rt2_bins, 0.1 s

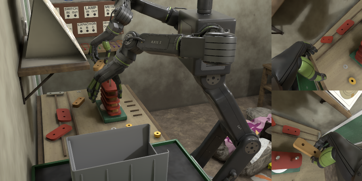R 484 8 230, 0 -2 -100, 97 -25 1, 27, tips 15 26 124, 21 67 126, 4 68 125, -13 61 121, -28 71 109. L 472 291 184, -1 0 -100, -100 0 1, 78, tips 15 0 124, 21 -93 126, 4 -93 125, -13 -94 122, -27 -93 108. Base. Camera 493 1281 630, -12 -91 -40, -99 13 -1

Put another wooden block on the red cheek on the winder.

0 128 134 132 127 128 142 225 128 128 128 128 128 128 128 128 128 128 128 128 128 128 128 128 128 128 128 128 128 45 128 128 128 128 128 128 128 128 128 128 128 128 128 128 128 128 128 128
